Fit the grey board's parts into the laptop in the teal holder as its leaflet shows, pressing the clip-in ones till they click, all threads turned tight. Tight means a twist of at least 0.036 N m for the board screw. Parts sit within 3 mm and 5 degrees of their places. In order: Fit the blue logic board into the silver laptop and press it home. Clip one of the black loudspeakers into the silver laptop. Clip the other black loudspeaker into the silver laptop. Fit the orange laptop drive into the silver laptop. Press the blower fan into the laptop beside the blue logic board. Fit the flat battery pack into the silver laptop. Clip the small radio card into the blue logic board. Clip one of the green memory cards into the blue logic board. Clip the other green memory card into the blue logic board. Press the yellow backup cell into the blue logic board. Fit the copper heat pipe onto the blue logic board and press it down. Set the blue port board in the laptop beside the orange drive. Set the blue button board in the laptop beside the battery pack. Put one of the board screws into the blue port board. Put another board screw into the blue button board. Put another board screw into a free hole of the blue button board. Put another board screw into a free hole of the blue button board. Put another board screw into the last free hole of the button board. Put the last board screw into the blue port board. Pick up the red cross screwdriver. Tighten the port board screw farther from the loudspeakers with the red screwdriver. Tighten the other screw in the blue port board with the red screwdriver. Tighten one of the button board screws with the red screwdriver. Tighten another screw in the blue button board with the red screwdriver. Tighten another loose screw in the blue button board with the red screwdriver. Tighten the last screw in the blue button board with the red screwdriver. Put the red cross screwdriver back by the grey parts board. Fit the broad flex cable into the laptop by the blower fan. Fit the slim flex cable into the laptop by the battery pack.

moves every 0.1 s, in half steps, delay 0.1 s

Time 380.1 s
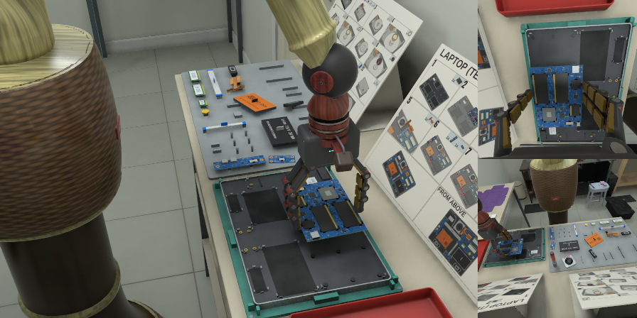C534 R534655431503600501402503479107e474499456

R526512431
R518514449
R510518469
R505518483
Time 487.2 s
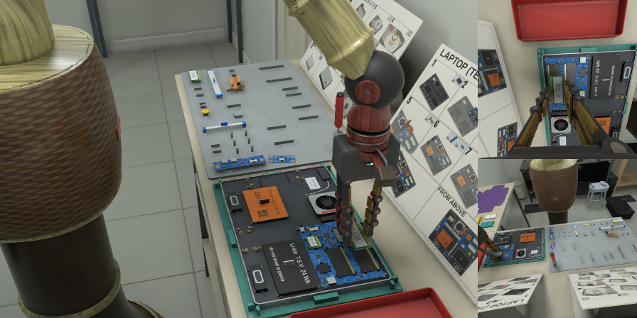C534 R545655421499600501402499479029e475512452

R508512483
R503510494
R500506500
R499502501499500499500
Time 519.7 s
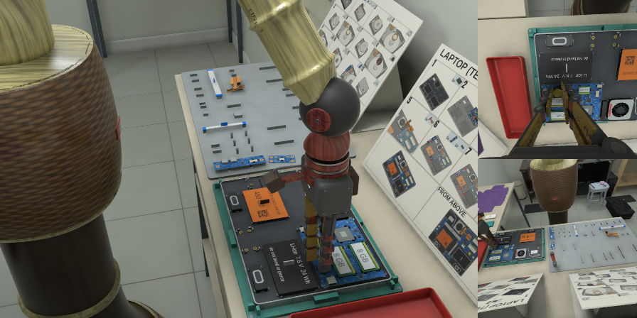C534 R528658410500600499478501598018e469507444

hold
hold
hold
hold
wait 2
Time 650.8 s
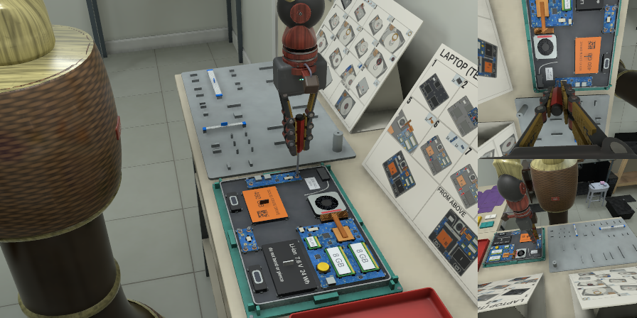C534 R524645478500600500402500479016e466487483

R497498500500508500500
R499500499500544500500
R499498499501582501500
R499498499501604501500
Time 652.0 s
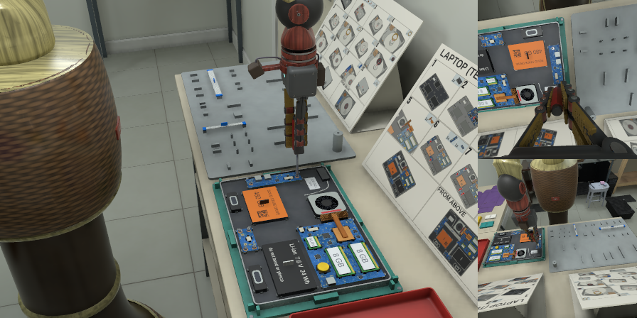C534 R524645477500600501497500600016e466487482

R497498500500610500500
R497498500500608500500
R497498500501608501500
R497498500501608501500
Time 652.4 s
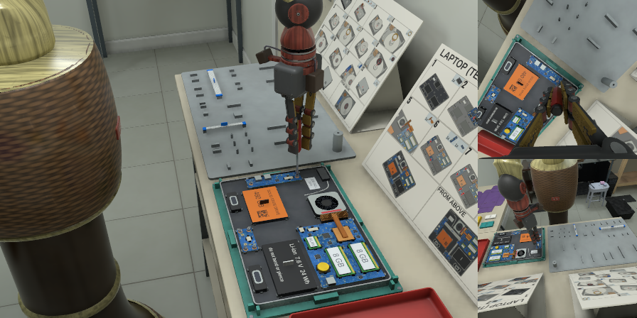C534 R523645478500600500568500573016e466487483

R497498500500610500500
R497498500500610500500
R497498500500608500500
R497498500500608500500
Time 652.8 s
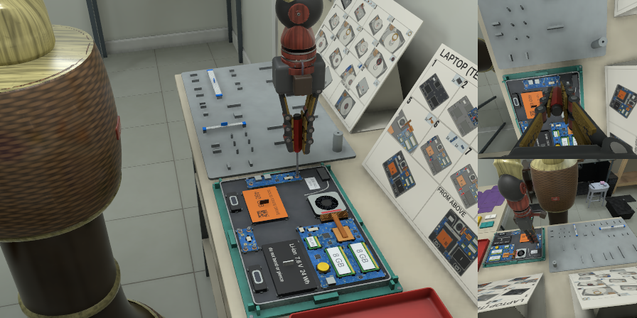C534 R524645478500600500600500503016e466487483

R499498501500608500500
R499498501501608501500
R499498499501610501500
R499498499501610501500
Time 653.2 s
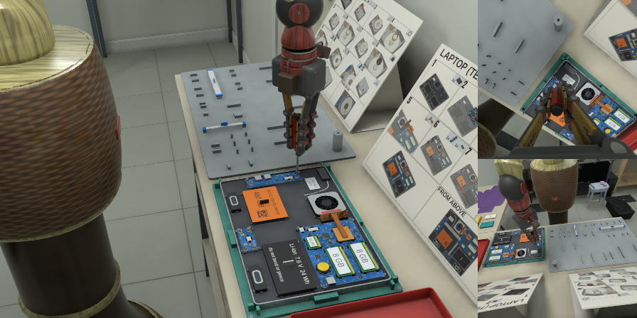C534 R524645478500600500574500432016e466487483

R497496500500602500500
R497490500500564500500
R497484500500518500500
R497484500500462500500
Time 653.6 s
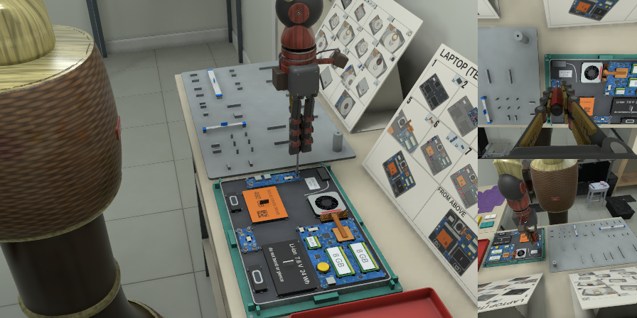C534 R524644478500600500525500403016e466486483

R497490500500418500500
R497496500500394500500
R500498500499390499500
R499498499499390499500
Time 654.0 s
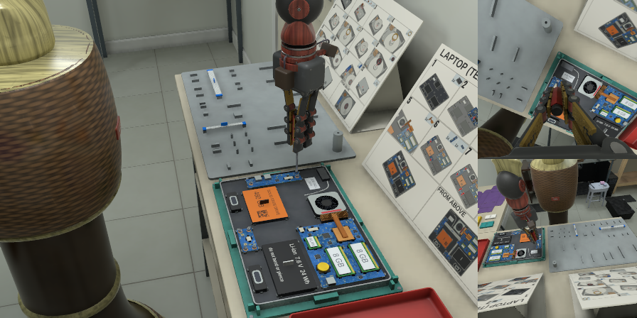C534 R523643478500600500574500433016e465485483

R497496500500392500500
R497496500500392500500
R499496499500390500500
R497496497500390500500
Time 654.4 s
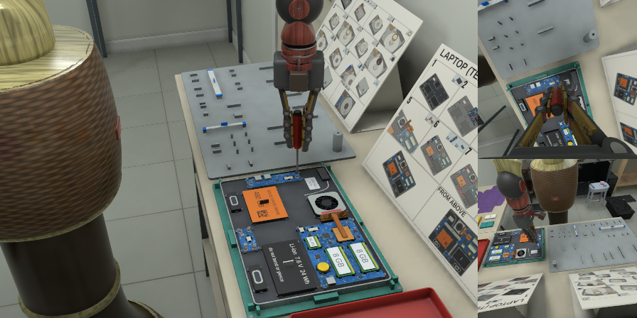C534 R524643478500600500600500504016e465485483

R497496497500392500500
R497498500499392499500
R497498500499390499500
R497496500500390500500
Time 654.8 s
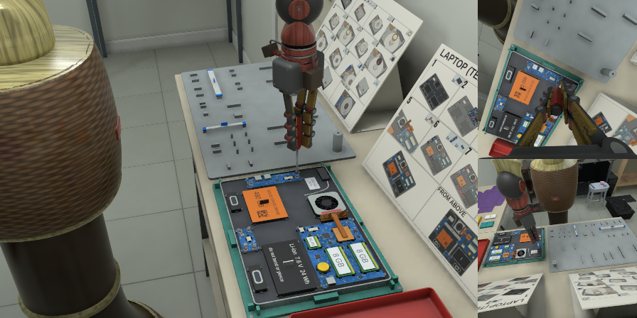C534 R523643478500600500568500573016e465485483

R499496499500390500500
R499496499500390500500
R499498499499390499500
R499496499499392499500
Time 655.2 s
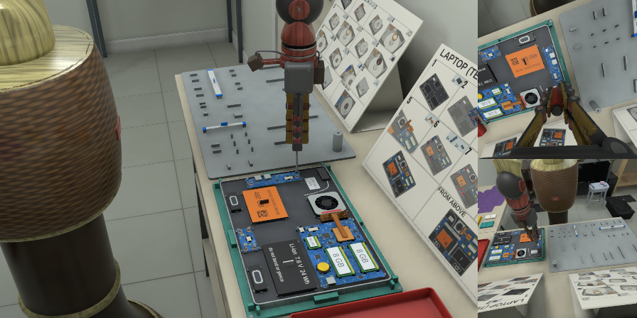C534 R523643478500600500496500600016e465485483

R499496499500392500500
R500496500500390500500
R500498500500390500500
R497498500499390499500
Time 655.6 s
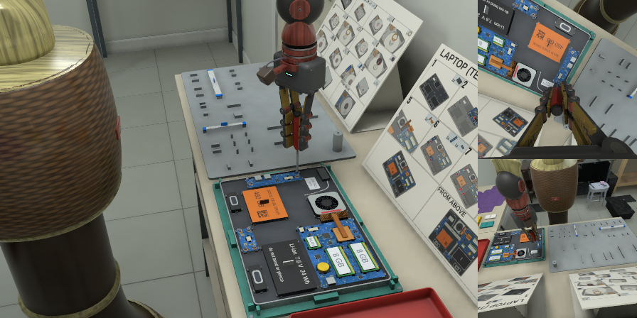C534 R524643477500600500427500568016e465485483

R497496500499390499500
R497496500499390499500
R499496501500398500500
R499496501500434500500
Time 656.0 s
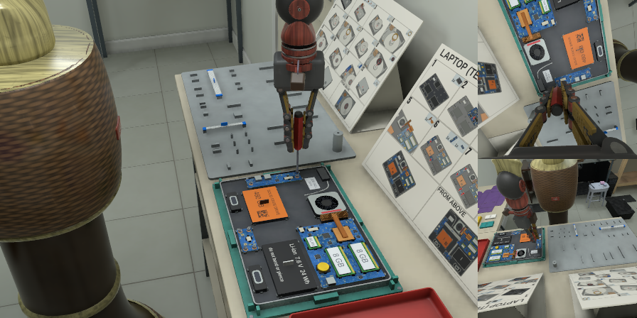C534 R524643477500600500400500496016e465485483

hold
hold
hold
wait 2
R499498499500498500500
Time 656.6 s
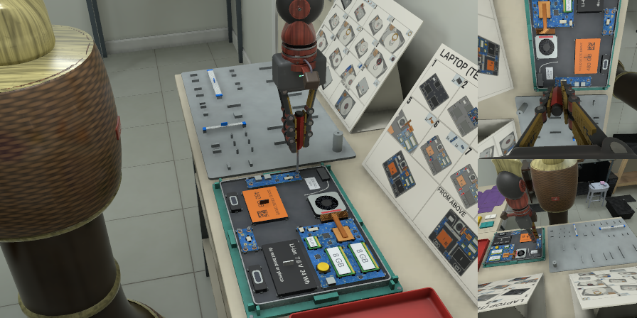C534 R524643478500600500403500477016e465485483

hold
hold
R497500500
R497506500
R497506500
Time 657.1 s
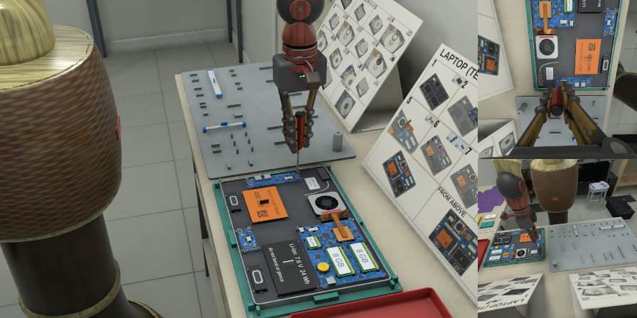C534 R524643477500600500403500476016e466486483

R499502499
hold
R500498497
R500498500
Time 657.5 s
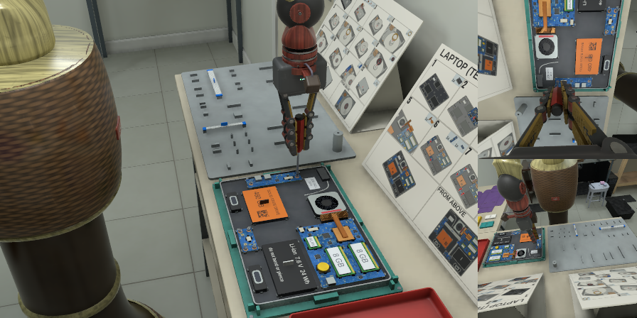C534 R524645477500600500403500476016e466487483

R499498501
R496498502
R494498500
R496498499
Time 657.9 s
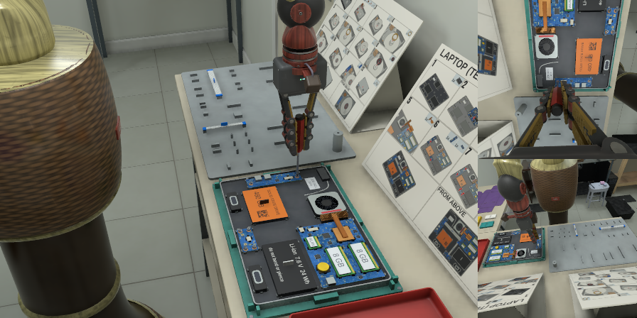C534 R524645478500600500403500476016e466487483

R499500499501508501500
R499500499501544501500
R497500500500584500500
R497500500500604500500
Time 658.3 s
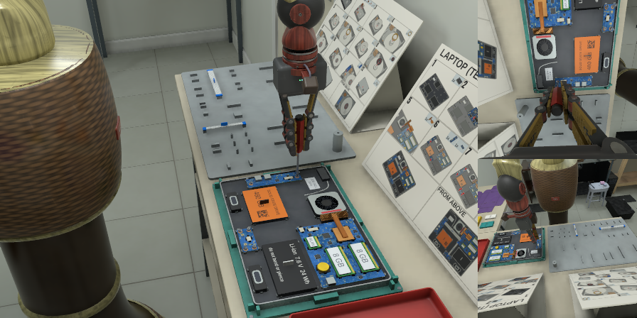C534 R524645477500600500401500488016e467487482

R497500500500610500500
R497498500503610500500
R497498500503610500500
R497498500501610501500
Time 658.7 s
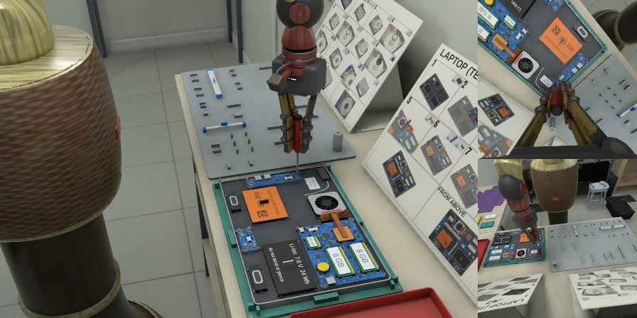C534 R524645478500600500420500559016e466487483

R497498500500610500500
R497498500500610500500
R497498500501610499500
R497498500501608499500
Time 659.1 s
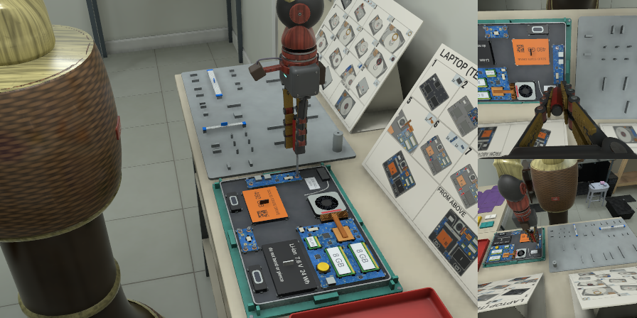C534 R524645478500600500486500599016e467487483

R497498500501608499500
R499498501501608501500
R499498501501610501500
R499498501500610500500
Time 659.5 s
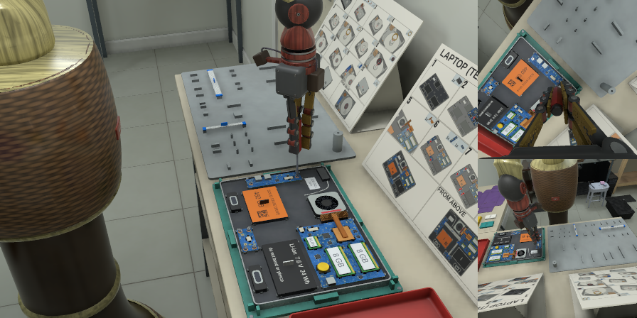C534 R524645478500600500559500581016e467487483

R497498500501610499500
R497498500501608499500
R497498500501608499500
R499498501500610500500
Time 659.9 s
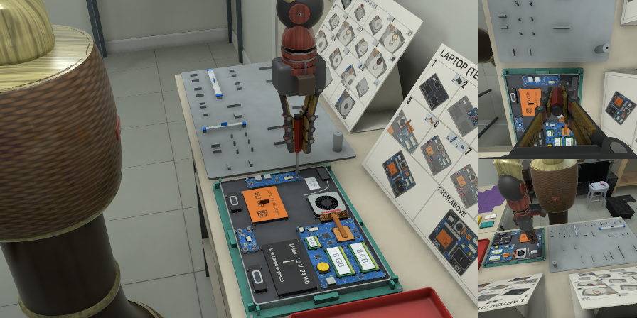C534 R524645478500600500599500515016e467487483

R500498500500610500500
R500498500501610501500
R499498499501610499500
R497498500501608499500
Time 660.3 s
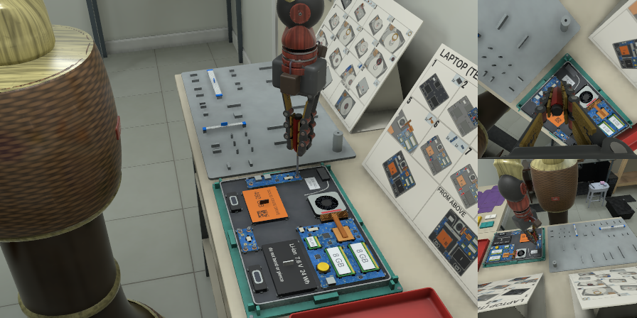C534 R524645478500600500581500441016e467487483

R497498500500602500500
R500490500500566500500
R500484500500518500500
R497484500500460500500
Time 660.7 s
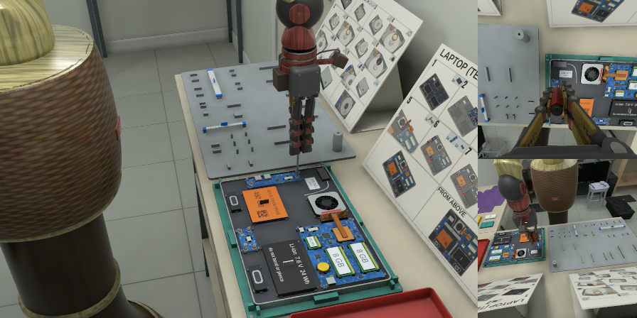C534 R524645478500600500527500404016e467486483

R496490499500416500500
R497496500500396500500
R500496500500392500500
R499498501500390500500
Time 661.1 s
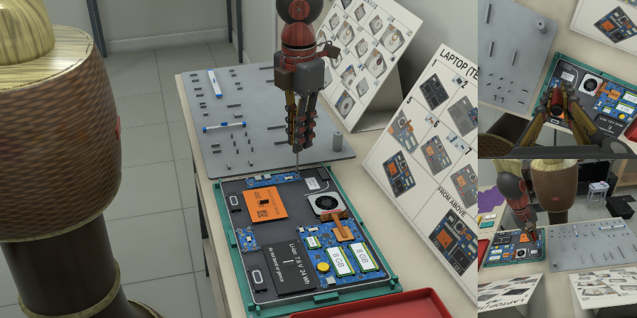C534 R524643478500600500568500426016e466485483

R497496500499390499500
R496496499499392499500
R496496499500392500500
R497496500500390500500
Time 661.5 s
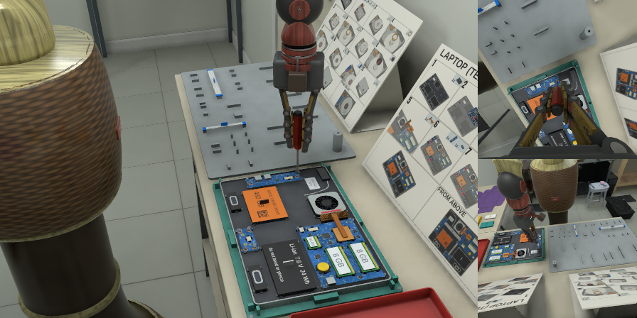C534 R524643478500600500600500496016e466485483

R499496499500390500500
R499496499500390500500
R499498499500390500500
R499498499499392499500
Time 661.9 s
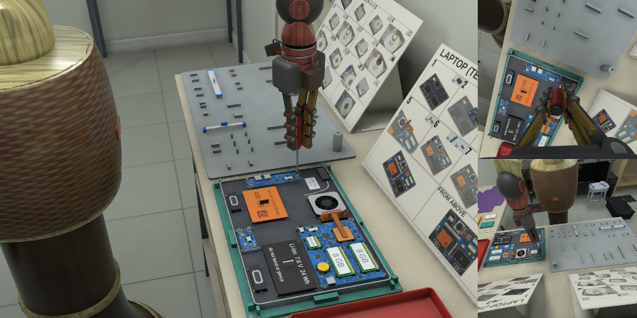C534 R524643478500600500574500568016e466485483

R499496499499392499500
R497496500500390500500
R497496500500390500500
R499498499500390500500
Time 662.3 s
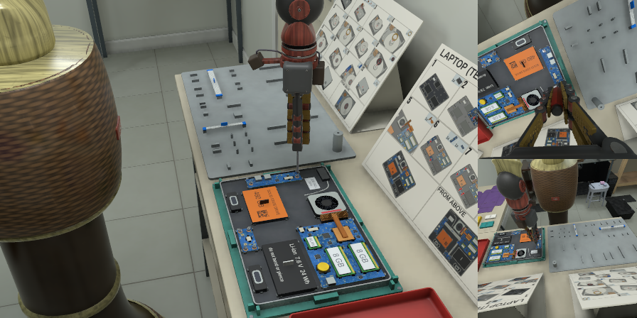C534 R524643478500600500505500600016e466485483

R499496499499390499500
R499496499499390499500
R497496500499392499500
R497496500500392500500
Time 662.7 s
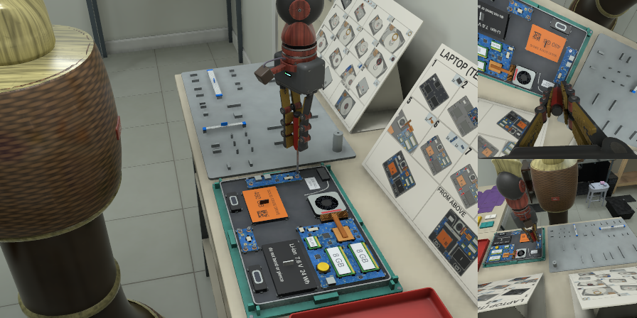C534 R524643477500600500432500574016e466485483

R499496501500390500500
R500498500500390500500
R500498500500398500500
R499496499500434500500
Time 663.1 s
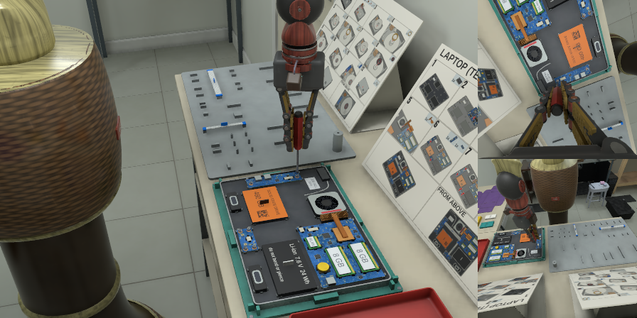C534 R524643478500600500400500505016e466485483

hold
R497496500500496497500
hold
R497498500500500500500
